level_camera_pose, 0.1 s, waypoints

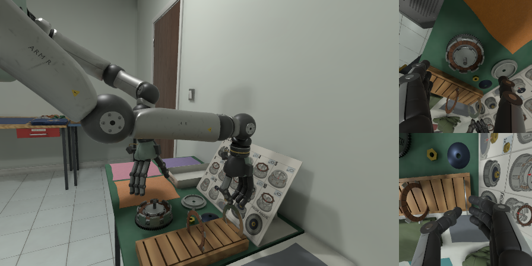R 133 320 588, 0 100 1, 89 -1 46, 12, tips 0 -16 145, 23 15 147, 0 14 146, -23 14 147. L -143 316 667, 19 98 -7, 49 -3 87, 126, tips 0 76 145, 23 -74 146, 0 -75 147, -23 -74 147. Base. Camera 458, 1 19 98, 100 -7 0
R533580397500600501589499546012t500500500i500500500m500500500r500500500 L464579417519598493549497587126t500500500i500500500m500500500r500500500 B500500500

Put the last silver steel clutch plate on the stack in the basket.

R533581397501600501589499546013 L462576418537592484543498590126r500501500
